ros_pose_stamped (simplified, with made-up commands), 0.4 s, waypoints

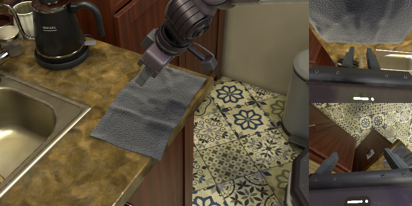R 498 -309 1047, 0 0 -100, 0 100 0, 110. L 737 -29 889, 36 -36 -86, 70 71 0, 28. Camera 872 718 1490, -15 -73 -67, -97 24 -5
right_pose: {position: {x: 0.4975, y: -0.3087, z: 1.0475}, orientation: {x: 0.000, y: 1.000, z: 0.002, w: 0.001}}
right_gripper: {position: 0.1100}
left_pose: {position: {x: 0.7366, y: -0.0294, z: 0.8888}, orientation: {x: 0.366, y: 0.891, z: -0.103, w: 0.246}}
left_gripper: {position: 0.0284}

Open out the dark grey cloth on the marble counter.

right_pose: {position: {x: 0.4974, y: -0.3091, z: 1.0475}, orientation: {x: 0.000, y: 1.000, z: 0.001, w: 0.001}}
left_pose: {position: {x: 0.7818, y: 0.0703, z: 0.8802}, orientation: {x: 0.366, y: 0.887, z: -0.107, w: 0.261}}
